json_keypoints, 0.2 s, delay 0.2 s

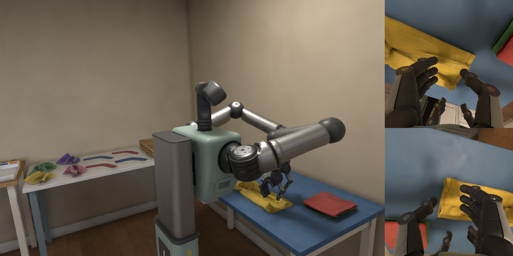R 414 -63 936, 3 7 -100, -22 97 6, 44, tips 0 -32 145, 23 30 147, 0 30 147, -23 30 147. L 530 -14 941, -3 7 -100, 22 -97 -8, 44, tips 0 32 145, 23 -30 147, 0 -30 147, -23 -30 147. Base. Camera -531 -888 1559, 50 84 -21, 85 -52 -5
{"right": {"points": [410.1, -71.4, 1056.1, 420.5, -94.1, 934.4, 406.6, -31.4, 938.5], "thumb": [0.0, -32.0, 144.9], "index": [23.0, 30.2, 146.7], "middle": [0.0, 30.1, 146.6], "ring": [-23.0, 30.1, 146.7]}, "left": {"points": [534.2, -21.9, 1060.2, 537.3, -44.7, 938.1, 522.9, 17.6, 943.0], "thumb": [0.0, 31.8, 145.0], "index": [23.0, -30.0, 146.7], "middle": [0.0, -30.0, 146.7], "ring": [-23.0, -30.0, 146.7]}, "base": [0.0, 0.0, 0.000]}

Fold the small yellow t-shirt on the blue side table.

{"right": {"points": [405.8, -61.3, 1033.2, 411.8, -81.8, 910.7, 414.3, -17.3, 917.3], "thumb": [0.0, -31.9, 144.9], "index": [23.0, 29.8, 146.6], "middle": [0.0, 29.7, 146.5], "ring": [-23.0, 29.7, 146.7]}, "left": {"points": [544.7, -64.0, 1034.7, 537.8, -84.2, 912.2, 540.4, -19.9, 918.6], "thumb": [0.0, 31.6, 145.1], "index": [23.0, -30.1, 146.7], "middle": [0.0, -30.2, 146.7], "ring": [-23.0, -29.6, 146.6]}}
